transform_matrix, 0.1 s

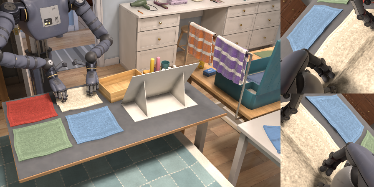R 411 -154 18, 0 0 -100, 100 -3 0, 19, tips 15 23 124, 24 58 126, 7 57 126, -10 40 66, -22 39 59. L 469 6 18, 0 0 -100, -79 61 -1, 13, tips 15 -29 125, 24 -57 125, 7 -57 126, -10 -40 66, -21 -39 59. Base. Camera 1759 -908 1004, -58 61 -53, 71 70 3
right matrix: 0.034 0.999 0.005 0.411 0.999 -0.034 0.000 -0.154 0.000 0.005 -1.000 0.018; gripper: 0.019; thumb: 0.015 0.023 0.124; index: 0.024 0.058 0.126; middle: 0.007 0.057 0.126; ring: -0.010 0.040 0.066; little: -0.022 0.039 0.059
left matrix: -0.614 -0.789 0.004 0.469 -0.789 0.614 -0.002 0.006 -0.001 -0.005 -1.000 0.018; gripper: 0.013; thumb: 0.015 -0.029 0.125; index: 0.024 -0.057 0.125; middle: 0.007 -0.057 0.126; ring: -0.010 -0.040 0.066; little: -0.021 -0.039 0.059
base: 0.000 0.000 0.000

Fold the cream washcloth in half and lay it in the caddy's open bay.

right matrix: 0.037 0.999 0.001 0.411 0.999 -0.037 -0.004 -0.155 -0.004 0.001 -1.000 0.015; gripper: 0.013; thumb: 0.015 0.024 0.124; index: 0.024 0.051 0.125; middle: 0.007 0.051 0.125; little: -0.021 0.039 0.059
left matrix: -0.613 -0.790 0.003 0.469 -0.790 0.613 0.000 0.007 -0.001 -0.003 -1.000 0.015; gripper: 0.000; thumb: 0.015 -0.038 0.124; index: 0.024 -0.052 0.125; middle: 0.007 -0.050 0.125
